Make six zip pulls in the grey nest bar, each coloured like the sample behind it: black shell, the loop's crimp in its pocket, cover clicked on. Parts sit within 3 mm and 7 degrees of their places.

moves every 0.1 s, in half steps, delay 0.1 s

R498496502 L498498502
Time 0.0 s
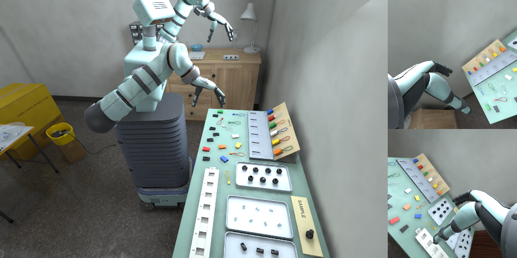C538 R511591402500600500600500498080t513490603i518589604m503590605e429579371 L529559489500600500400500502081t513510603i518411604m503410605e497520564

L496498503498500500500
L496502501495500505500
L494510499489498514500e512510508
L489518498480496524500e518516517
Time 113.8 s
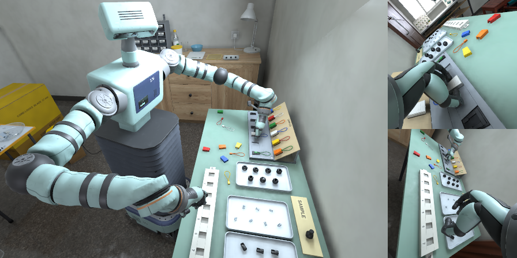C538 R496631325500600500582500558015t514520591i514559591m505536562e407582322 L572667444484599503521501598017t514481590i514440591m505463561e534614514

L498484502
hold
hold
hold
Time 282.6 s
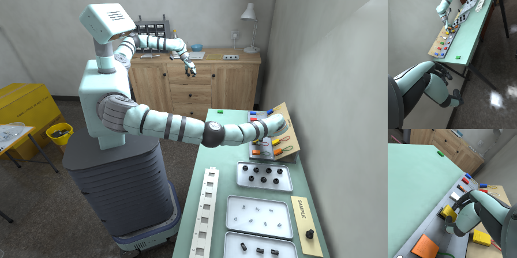C538 R571665429483598499517504599008t515524590i515553592m505538553e511606377 L491631557500600500425500566016t514481590i514440592m505464562e403573569

hold
R493498497
R489498498
R489498498
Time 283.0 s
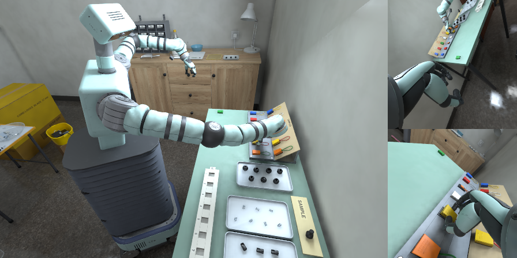C538 R570666429483599499517504599008t515524590i515553592m505538553e511607378 L491631557500600500425500566016t514481590i514440592m505464562e403573569

R490498500
R494502499
R496506499
hold
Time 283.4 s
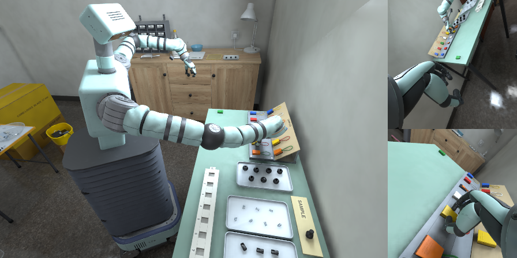C538 R569667429483599499517504599008t515524590i515553592m505538553e511608376 L491631557500600500425500566016t514481590i514440592m505464562e403573569

hold
hold
Rt501507497i502492497
Rt500503499i500497499
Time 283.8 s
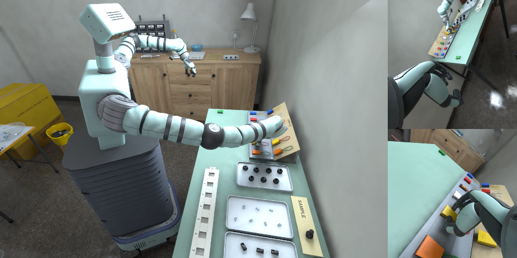C538 R569667429483599499517504599008t515524590i515553592m505538553e511608377 L491631557500600500425500566016t514481590i514440592m505464562e403573569

Rt500499500i500501500
Rt500498500
Rt500497500i500502500
Rt500497500i500502500
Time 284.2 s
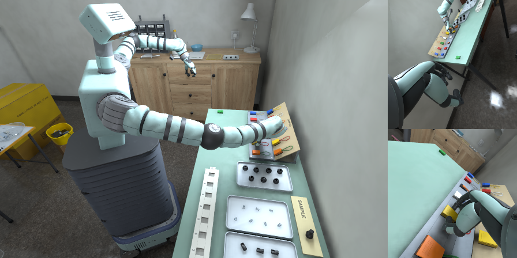C538 R569667429483599499517504599010t515523590i515554592m505538553e511608377 L491631557500600500425500566016t514481590i514440592m505464562e403573569

Rt499495501i499506500m500500501
Rt499497501i499505500m500499505
Rt499499500m500500505
Rm500500505
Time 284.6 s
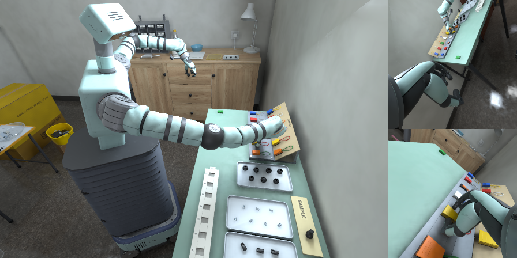C538 R569668429483598499517504599017t514518591i514560592m505537556e511608376 L491631557500600500425500566016t514481590i514440592m505464562e403573569

R497494496m500500505
R497482496
R496472499m500500503
R496478499
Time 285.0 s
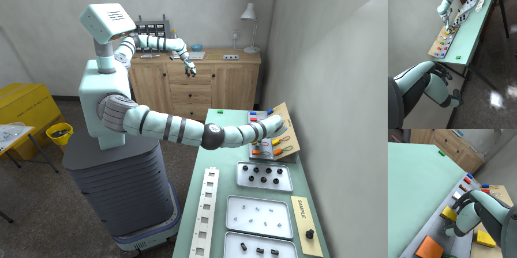C538 R569666429483599499517504599017t514519590i514560592m505537561e511607376 L491631557500600500425500566016t514481590i514440592m505464562e403573569

hold
hold
hold
R498496498
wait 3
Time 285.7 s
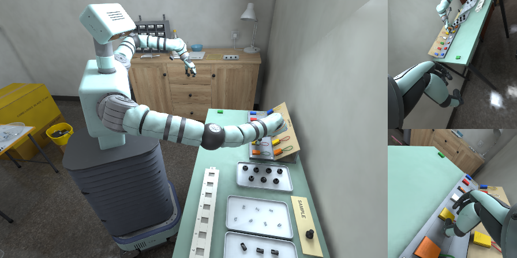C538 R569664429483598499517504599017t514519590i514560592m505537562e511606375 L491631557500600500425500566016t514481590i514440592m505464562e403573569

R497496496t501505500i501494499
R499496496
Ri501495500
Ri500495500
Rt500501500i500495500
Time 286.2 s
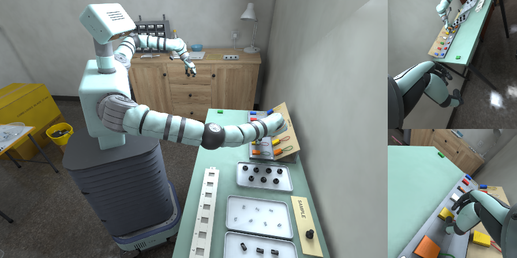C538 R570664429483598499517504599010t515523590i515554592m505537562e511606375 L491631557500600500425500566016t514481590i514440592m505464562e403573569

Rt500502500i501495500
Rt500503500i501495500
Rt500503500i501495500
Rt500503500i500495500
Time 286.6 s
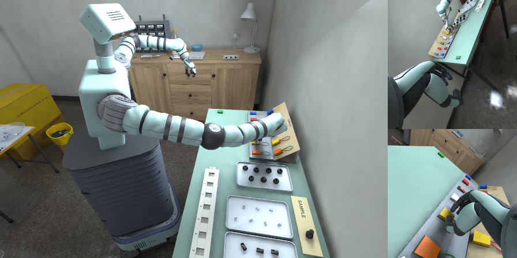C538 R570664429483598499517504599004t515526590i516548592m505537562e511606375 L491631557500600500425500566016t514481590i514440592m505464562e403573569

R498498498t500503500i500495500
R498500498t500504500
R496502499t500504500
R495504497t500504500
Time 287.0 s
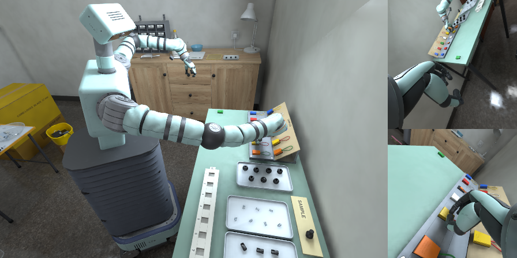C538 R570664429483598499517504599000t515530591i516543592m505537562e511606375 L491631557500600500425500566016t514481590i514440592m505464562e403573569

R497506496t500504500
R498512498t500504500
R496520499t500505500
R496528499t501508495i502491494m500500499
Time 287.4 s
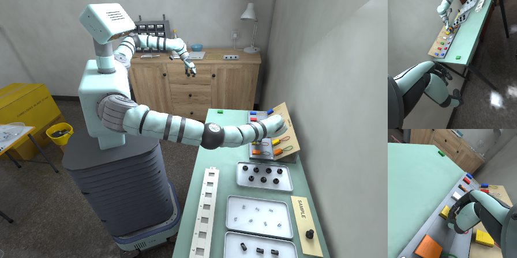C538 R570666428483599500517503599000t515533590i516543591m505537562e511607376 L490631557500600500425500566016t514481590i514440592m505464562e403573569

R498536498t503517488i504483487m500500497
R497538496t504523483i505479482
Ri505480484m500500497
Rt504523485m500500497
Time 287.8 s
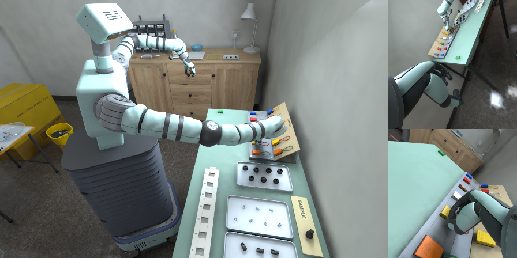C538 R570667429484599500517502598000t515533588i517542588m505537560e511608380 L490631557500600500425500566016t514481590i514440592m505464562e404574569

R506504497500500500500 L506500497
Rm500500497
R502506500t504523483
Ri505480482m500500498
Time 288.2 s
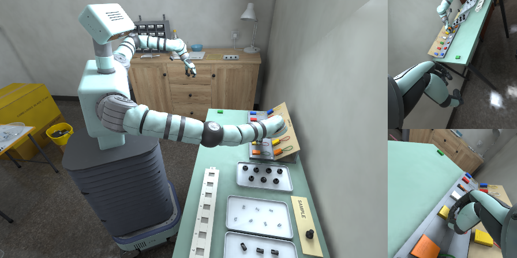C538 R571666429484599500517502598000t515533589i517541590m506537556e511608379 L491632557499600500425500566016t514481590i514440592m505464562e404574569

R495506497m500500498 L498494498
R495504497m500500498
R495502497t504524482
Rt504523482m500501499
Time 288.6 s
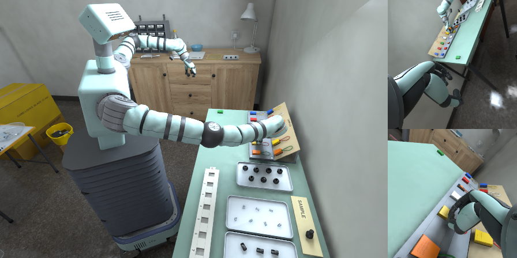C538 R571666429484599500517502598000t515534589i516541590m506537554e511608378 L491631557500600500425500566016t514481590i514440592m505464562e404574569

R495500497i505481481m500501499
R495498497
R497492496t504522482i505482482 L501498496500498500500t500501500
R495470497t502514490i503490490m500500502 L508496486500490500500
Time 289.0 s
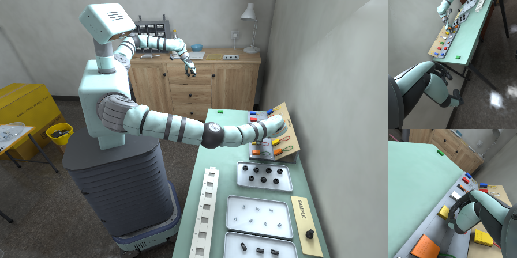C538 R571666429484599500517503598000t515534590i516541590m506538553e511608378 L491631557500600500425500566016t514481590i514440592m505464562e404573569

R495442497t500498499i499507499m500499506 L515496475500480500500
R495414497501500496500t499486500i498518501m500499505 L522496465500472500500
R493396495501500494500i498517502m500499506 L529498458500466500500
R489392486501502494500t499488502e501446455 L532498455500462498500
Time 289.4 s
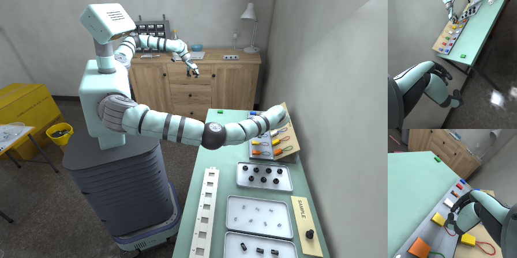C538 R571652429486599500517502598004t514528589i515552591m506537558e511603371 L495631552499600500415499552017t514481590i514440592m505464562e404573569

R482400471501502494500m500500504 L534496455500460498500
R469424445501500494500 L534496455500462500500
R456450421501500494500 L534498455502462500500
R449472406501500494500 L534496455502460500500
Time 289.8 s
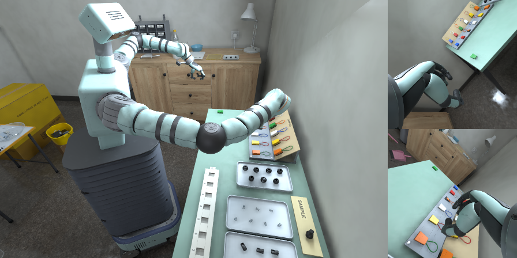C538 R566633420492600500518501598016t514520591i514560592m506537562e509593357 L503631542499600500403499526017t514482590i514440592m505464562e410572568

R446488402499500496500 L532496455500460498500
R447496404499500496500 L532496455500460498500
R450498412499500496500 L532498457500460498500
R459500426499500496500 L534498457500460498500
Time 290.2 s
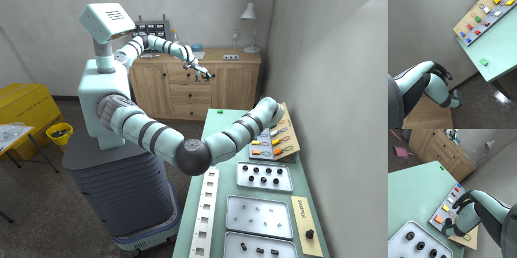C538 R555631399497600500519500598016t514520591i514560592m506537563e498588335 L510631532500600500400500496017t514482590i514440592m505464562e421573566

R466500441499500496500 L534498457500462500500
R475500456 L532500457500462500500
R484498472500500500500 L532500457500460498500
R491498487 L532502457500460498500e573496457
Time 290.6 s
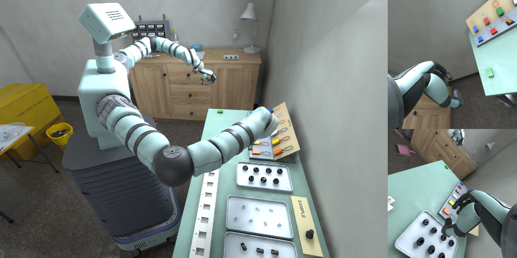C538 R549631388500600500519500598016t514520591i514560592m506537563e487583324 L518631523500600500406500467017t514482590i514440592m505464562e435574561

L532504457500462500500
L532508457500462500500
L529512460500462498500
L524524465500462498500
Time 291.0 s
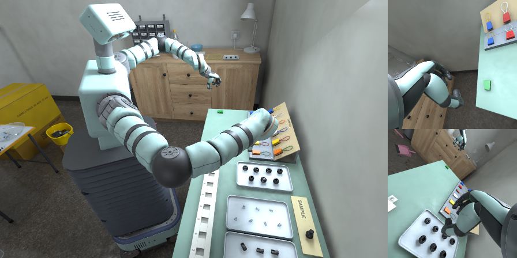C538 R548631387499600500519500598016t514520591i514560592m506537563e486583323 L526634513500600500419500441017t514482590i514440592m505464562e451574551

L521534471500460500500
L515542481500460500500
L508548488500462498500
L501552494500462498500
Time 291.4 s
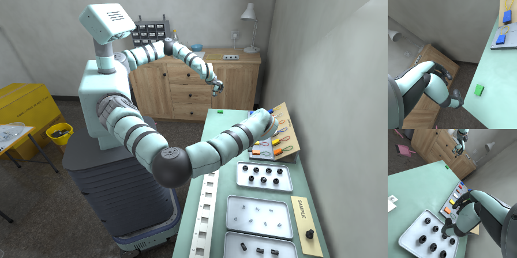C538 R548631387499600500519500598016t514520591i514560592m506537563e486583323 L531642507500600500441500420017t514482590i514440592m505464562e462577539

L498552498500462500500
L496550501500464500500
L496546501500466500500
L498540500500470500500
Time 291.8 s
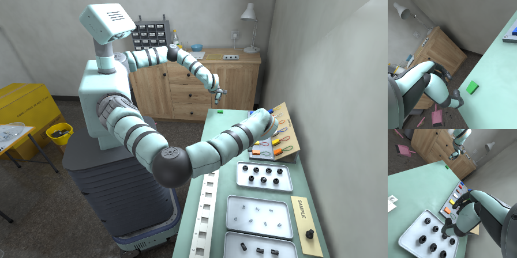C538 R548631387499600500519500598016t514520591i514560592m506537563e486583323 L531654507500600500465500406017t514482590i514440592m505464562e468583531

L498532500500476500500
L496522501502484498500
L496512501502490498500
L496504501500494500500
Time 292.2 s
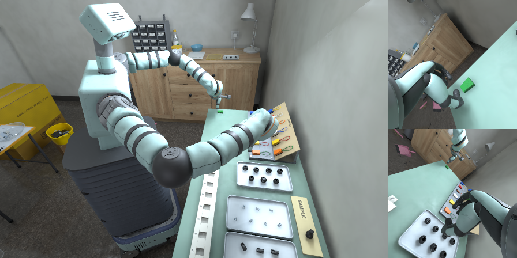C538 R548631387499600500519500598016t514520591i514560592m506537563e486583323 L531661507500600501481500402017t514482590i514440592m505464562e471588525

hold
hold
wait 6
L498498502
L497498505
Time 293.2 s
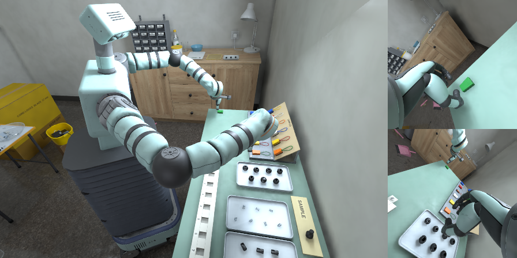C538 R548631387499600500519500598016t514520591i514560592m506537563e486583323 L531661507500600500483500401017t514482590i514440592m505464562e471588524

R498498502
hold
hold
R496496501 L500498500
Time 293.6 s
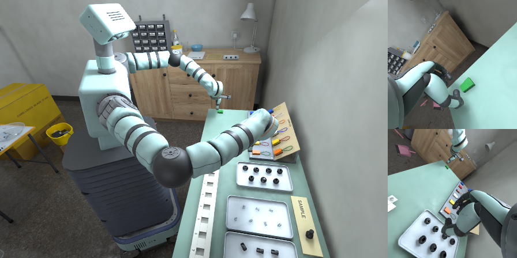C538 R548631387499600500519500598016t514520591i514560592m506537563e486583323 L531662507500600500483500401017t514482590i514440592m505464562e471588525

L506508501
L511520502
L511526502
L507526503
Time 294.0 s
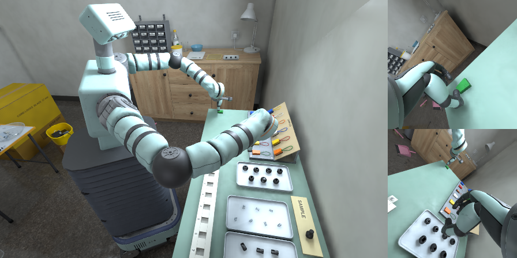C538 R548631387499600500519500598016t514520591i514560592m506537563e486583323 L533665507499600500483500401017t514482590i514440592m505464562e471591523

L500524500
L498518500
L498510500
L496508501
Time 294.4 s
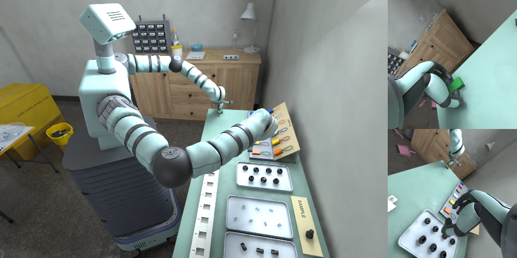C538 R548631387499600500519500598016t514520591i514560592m506537563e486583323 L534670507499600500483500401017t514482590i514440592m505464562e472595521

hold
hold
hold
Lt501495500i500505500
hold
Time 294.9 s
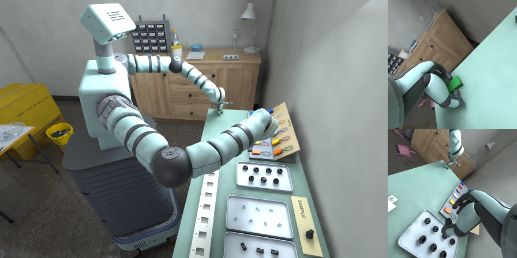C538 R548631387499600500519500598016t514520591i514560592m506537563e486583323 L534671507500600500483500401017t514481590i514440592m505464562e472596520

Li501505500
Li500505500
Lt500498500i501505500
Lt499501500i500502499
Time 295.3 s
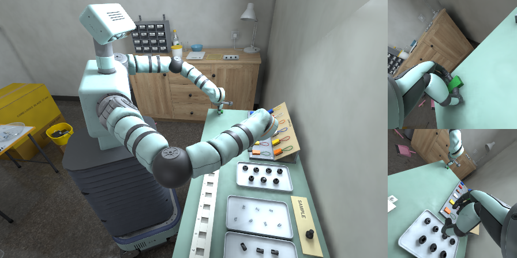C538 R548631387499600500519500598016t514520591i514560592m506537563e486583323 L534671507500600500483500401010t515477591i515446592m505464562e472596520

Lt500496498i501505497m500500498
Lt501491496i502508495m500500497
Li502508496
Lt501489496i502511495m500500497
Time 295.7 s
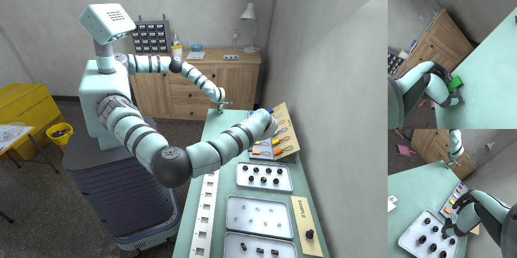C538 R548631387499600500519500598016t514520591i514560592m506537563e486583323 L534671507500600500483500401008t514476590i515447591m505463560e472596520

hold
Lm500500497
hold
L498484500
L498460500m500500498
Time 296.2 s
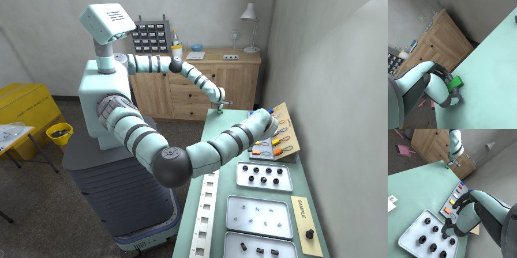C538 R548631387499600500519500598016t514520591i514560592m506537563e486583323 L534671507500600500483500401008t515476590i516447592m505463556e472596520

L496448501500508498500
L496452503500518498500
L496464503500528498500m500499498
L498474500500534498500
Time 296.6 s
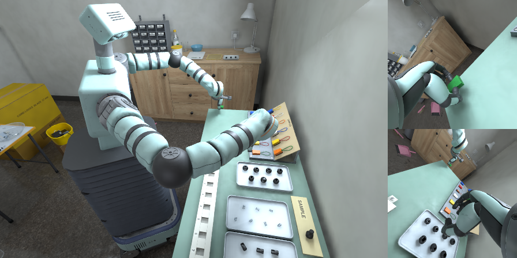C538 R548631387499600500519500598016t514520591i514560592m506537563e486583323 L534662507501600500474500404008t515476590i516447592m505463555e471590525

L498480500500536498500
L498482500498536498500
L496482501498536498500
L496482503500538498500
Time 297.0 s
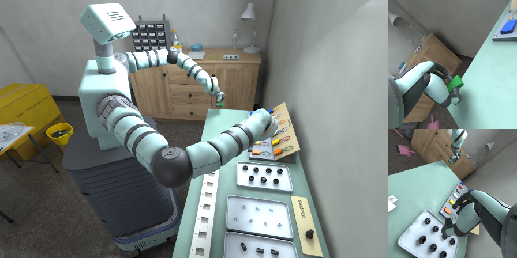C538 R548631387499600500519500598016t514520591i514560592m506537563e486583323 L534658507502600499448500414008t515476590i516447592m505462553e467587532

L498480502500538498500
L496480501498536498500
L496482501498536498500e479490527
L498482502498536498500
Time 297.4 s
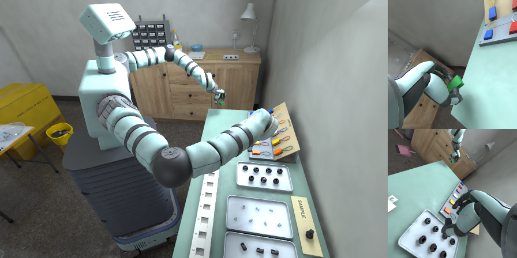C538 R548631387499600500519500598016t514520591i514560592m506537563e486583323 L534654507503600498426501432008t515476590i516447592m505462553e462586539

L498482502498536498500
L496484503498536498500
L496482503498538498500
L496482503498538498500
